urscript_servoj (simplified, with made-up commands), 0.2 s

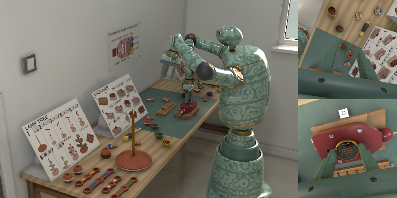R joints 121 13 -119 122 113 -71 138, 365 -37 100, 1 0 -100, 27 96 0, 47. L joints 143 60 -99 112 154 -138 12, 456 333 375, 21 19 -96, 98 -1 21, 43. Torso joints 246. Base. Camera 117 2371 1079, 20 -91 -38, -98 -21 1
right: servoj([2.1050, 0.2275, -2.0717, 2.1254, 1.9738, -1.2399, 2.4158])
right: rq_move(147)
left: servoj([2.4940, 1.0536, -1.7334, 1.9498, 2.6959, -2.4050, 0.2062])
left: rq_move(156)
set_torso([0.246])
set_base([0.000, 0.000, 0.0000])

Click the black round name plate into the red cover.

right: rq_move(153)
left: servoj([2.4935, 1.0508, -1.7361, 1.9424, 2.7029, -2.4077, 0.2035])
